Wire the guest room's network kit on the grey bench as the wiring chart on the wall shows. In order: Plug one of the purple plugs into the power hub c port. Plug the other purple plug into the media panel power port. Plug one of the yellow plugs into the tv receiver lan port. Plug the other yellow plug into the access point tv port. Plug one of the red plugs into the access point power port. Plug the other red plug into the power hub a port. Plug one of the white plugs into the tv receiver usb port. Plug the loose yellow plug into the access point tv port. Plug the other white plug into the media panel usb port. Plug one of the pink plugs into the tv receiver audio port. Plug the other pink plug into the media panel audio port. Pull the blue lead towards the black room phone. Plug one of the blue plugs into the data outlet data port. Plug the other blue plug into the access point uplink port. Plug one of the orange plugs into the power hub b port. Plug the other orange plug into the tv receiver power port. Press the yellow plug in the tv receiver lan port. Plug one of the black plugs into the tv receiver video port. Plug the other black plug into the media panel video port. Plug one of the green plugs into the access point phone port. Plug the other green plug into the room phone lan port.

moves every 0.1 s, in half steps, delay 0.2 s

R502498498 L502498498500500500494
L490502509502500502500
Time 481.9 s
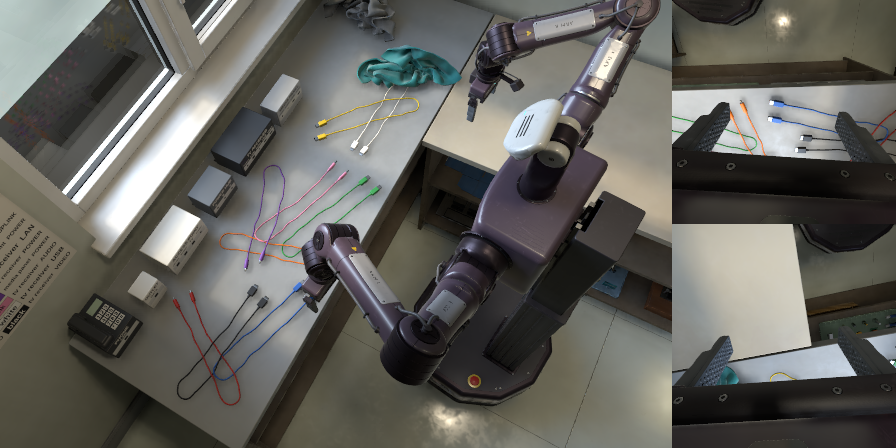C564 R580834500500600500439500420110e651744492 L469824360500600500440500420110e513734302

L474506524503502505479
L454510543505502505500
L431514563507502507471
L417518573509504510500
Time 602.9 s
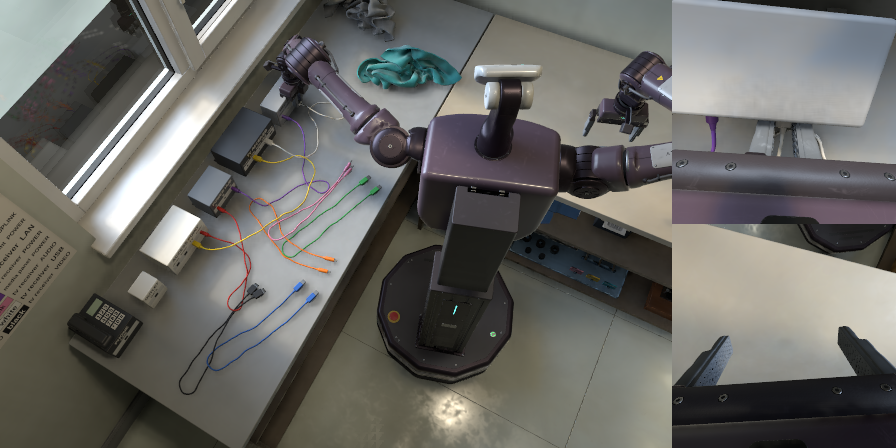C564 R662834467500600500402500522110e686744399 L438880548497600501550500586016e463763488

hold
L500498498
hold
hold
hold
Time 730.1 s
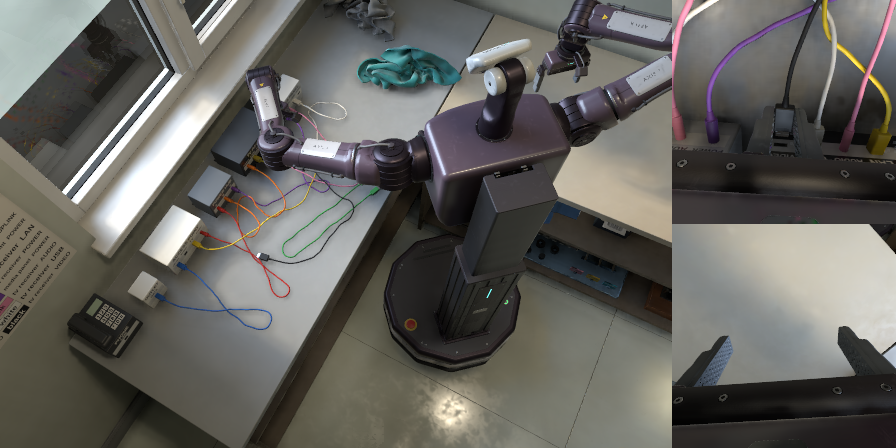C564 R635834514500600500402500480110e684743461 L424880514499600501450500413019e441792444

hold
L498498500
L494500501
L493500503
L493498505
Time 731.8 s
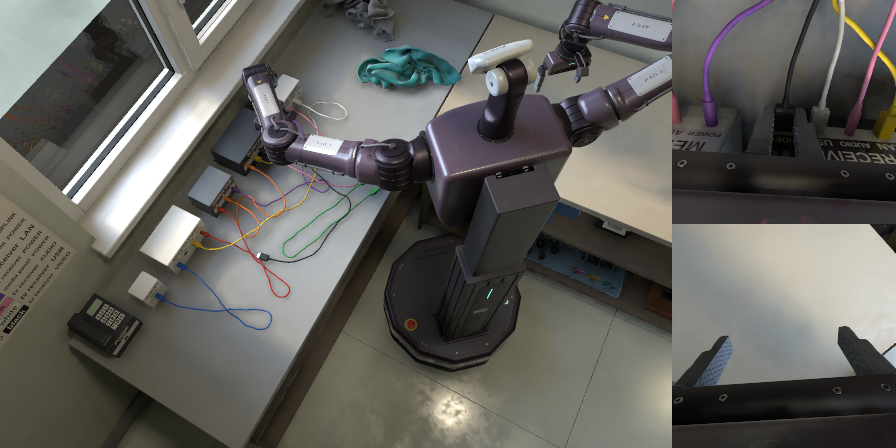C564 R636834514500600500402500480110e684743461 L419880517496600501450499413019e442792449

L507498495
hold
hold
L507498495498500500510
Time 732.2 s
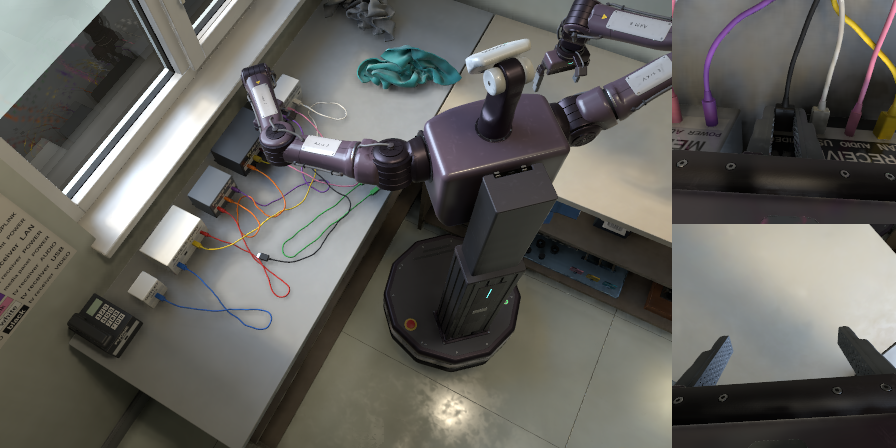C564 R635834514500600500402500480110e684743461 L419880517497600502450500413019e442792448

L507498495498500500509
hold
hold
L505498497500500498500
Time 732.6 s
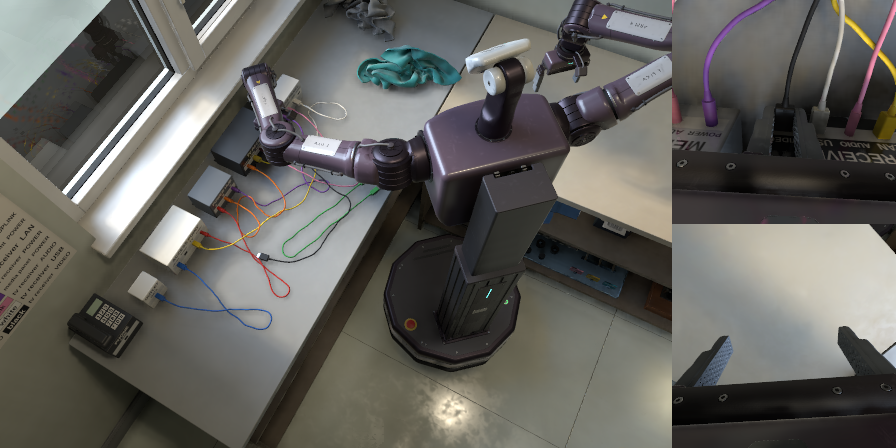C564 R635834514500600500402500480110e684743461 L419880517497600501450500413019e442792448

hold
hold
hold
hold
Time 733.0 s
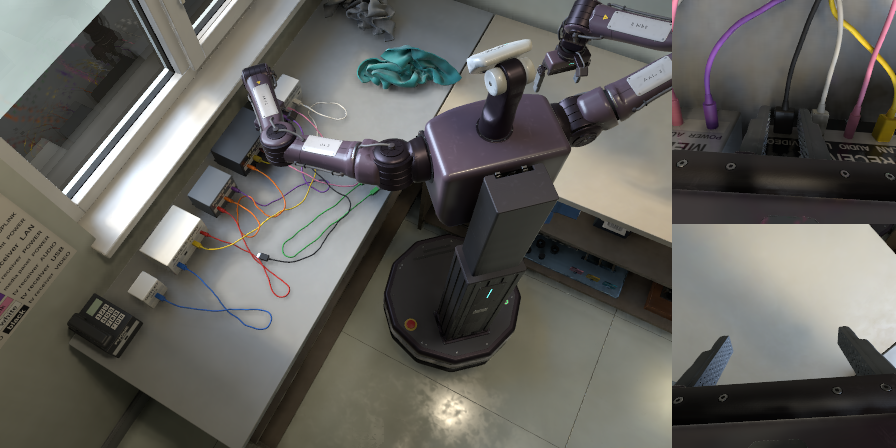C564 R636834514500600500402500480110e684743461 L420880517498600501450500413028e442792448

hold
L503476496
L504454488
L504452452500498500500
L503460411498494498503
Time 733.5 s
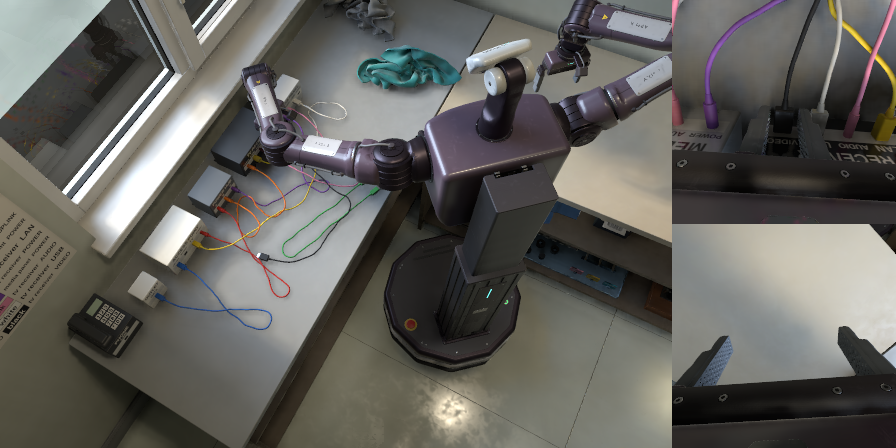C564 R635834514500600500402500480110e684743461 L420880516498600501450500413028e442792447

L500466389498492498500
L501472383500492498500
L502480381500492498500
L501484383498492498500
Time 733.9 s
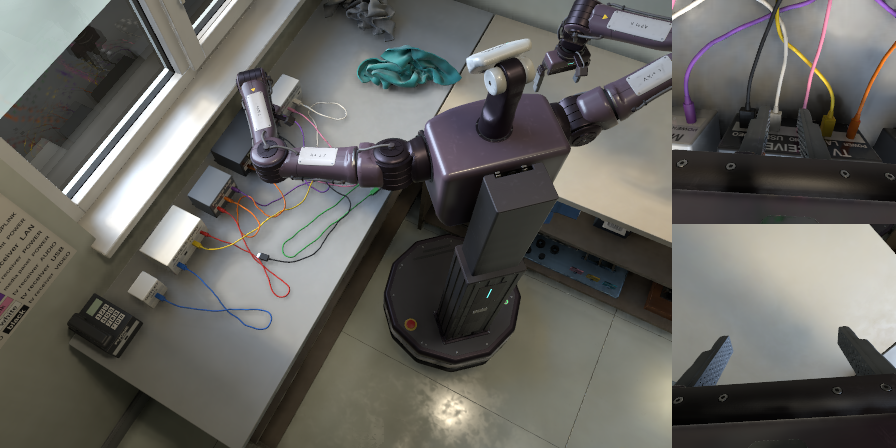C564 R635834514500600500402500480110e684743461 L420869500498600501453500412028e437787430

L501488383498492498500e515476399
L502492381498492498500e523480398
L502496379500492498500e535468402
L502500381500492498500e540442417
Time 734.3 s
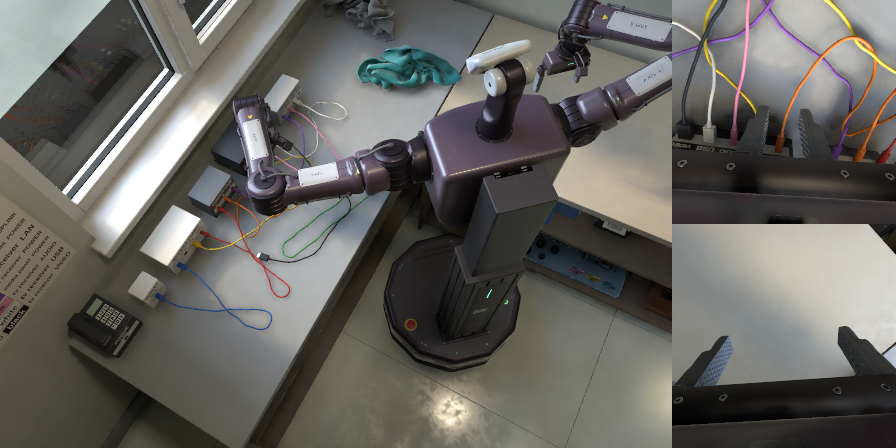C564 R635834514500600500402500480110e684744461 L419866474499600500459500409031e439781405

L502502381498492500500e547430427
L499500382500492500500e552446432
L499502382500492500500e556460434
L502506381500492500500e556468442
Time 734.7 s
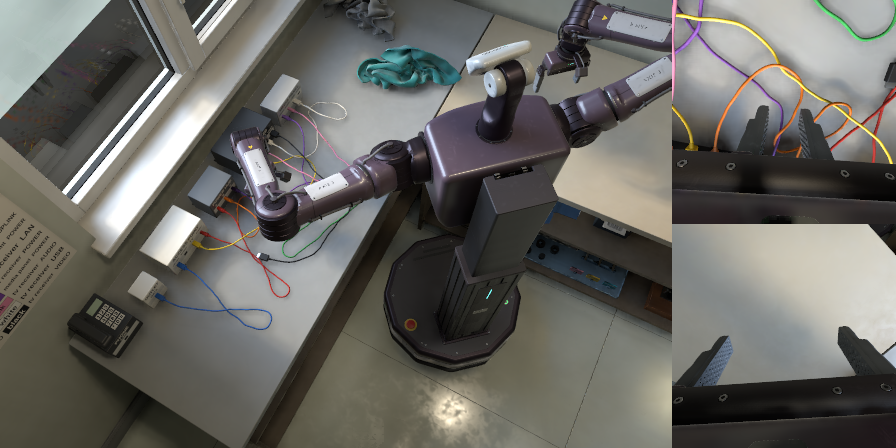C564 R635834514500600500402500480110e684744461 L419866451500600500464500407031e447770385

L501508383500492500500e555474448
L500508391500494500500
L500508417500494500500
L501504445
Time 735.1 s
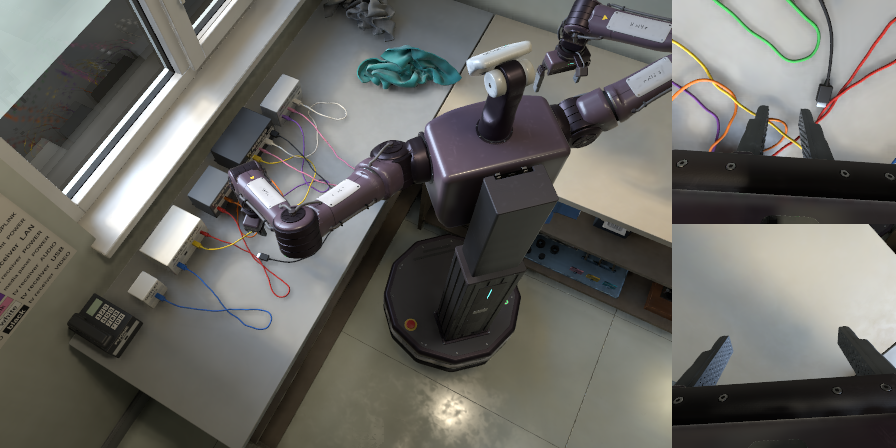C564 R636834514500600500402500480110e684744461 L418867421500600500470500404031e460762371

L503502472
L502500490
hold
L500498498
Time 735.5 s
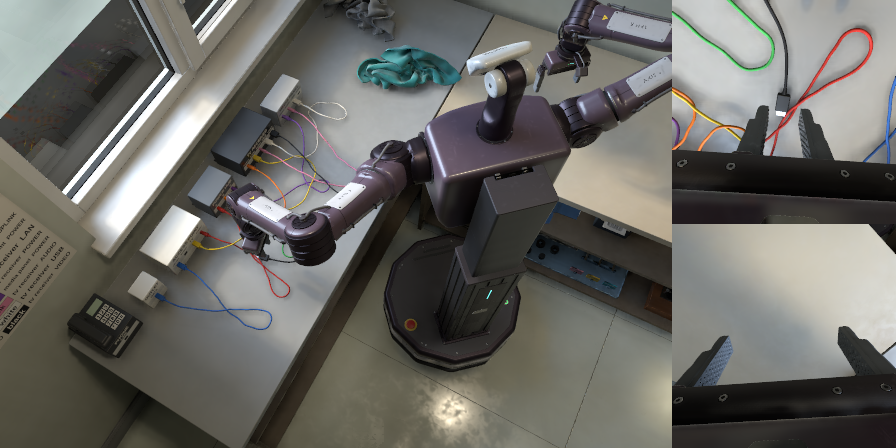C564 R635834514500600500402500480110e684743461 L418869408500600500473500404031e466760367

L502502498
L504522499500502500500
L507548497500506500497
L507566497500508500500
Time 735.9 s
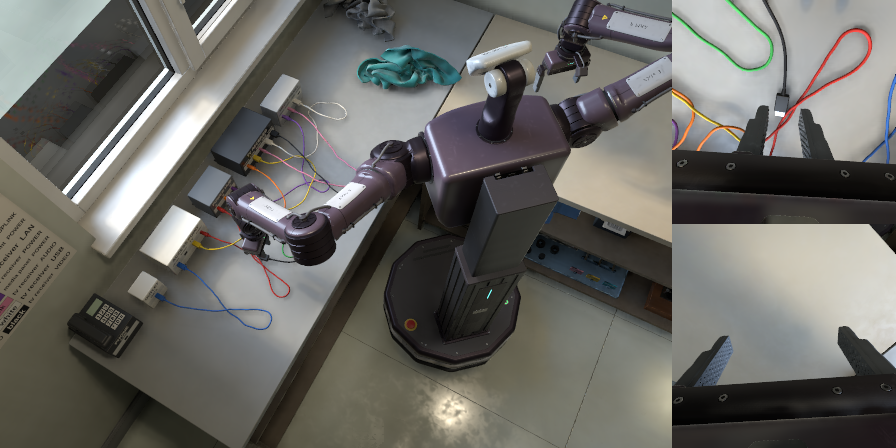C564 R635834514500600500402500480110e684743461 L418869408500600500473500404031e466760367

L506570499500506500500
L504556499500504502500
L502538498
L496520499
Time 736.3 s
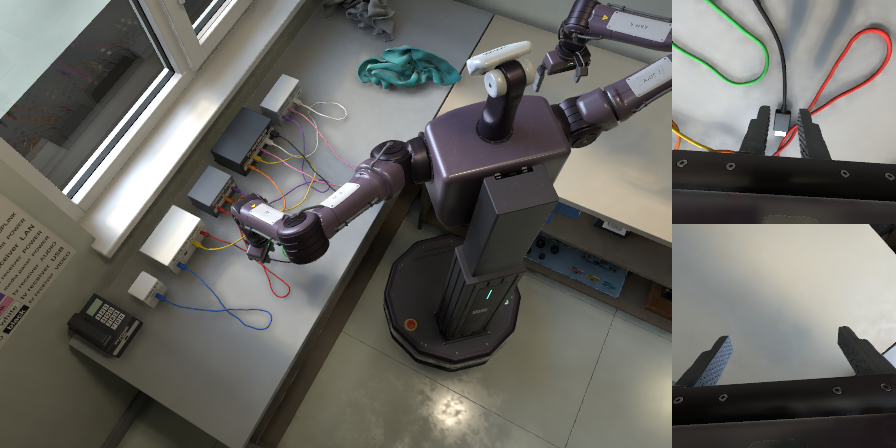C564 R635834514500600500402500480110e684743461 L419882408501600500468500405028e461764370

L489510504
L483504505
L481500505
L489498502
